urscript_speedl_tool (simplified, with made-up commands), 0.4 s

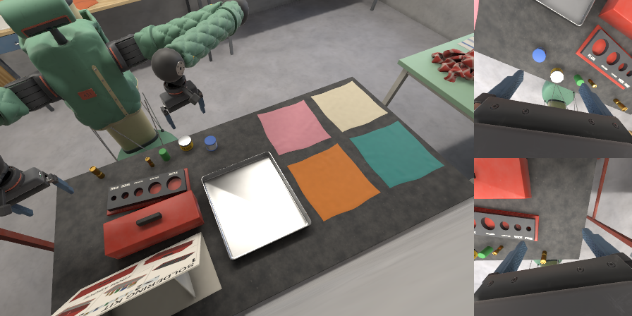R -613 592 251, 0 100 0, -82 0 -57, 110. L -218 576 546, 0 100 0, -82 0 -57, 110. Base. Camera 805, -6 84 53, 100 8 0

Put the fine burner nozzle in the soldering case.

right: speedl(in_tool([-0.006, -0.022, 0.007, 0.00, 0.00, 0.00]), a=5)
right: rq_move(19)
left: speedl(in_tool([-0.001, 0.000, 0.001, 0.00, 0.00, 0.00]), a=5)
left: rq_move(0)
set_base([0.000, 0.000, 0.000])
